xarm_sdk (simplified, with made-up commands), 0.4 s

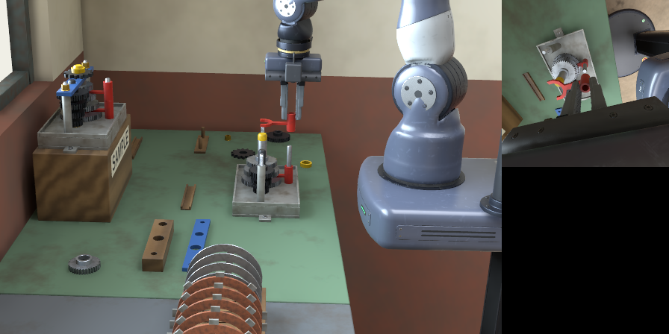R 305 -145 178, 0 -1 -100, -100 2 0, 17. Camera 368 1437 669, 1 -93 -36, -100 -2 2
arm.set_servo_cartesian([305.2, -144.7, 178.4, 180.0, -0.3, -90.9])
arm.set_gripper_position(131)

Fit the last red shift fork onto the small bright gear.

arm.set_servo_cartesian([306.2, -145.7, 167.3, 180.0, -0.3, -90.9])
arm.set_gripper_position(55)
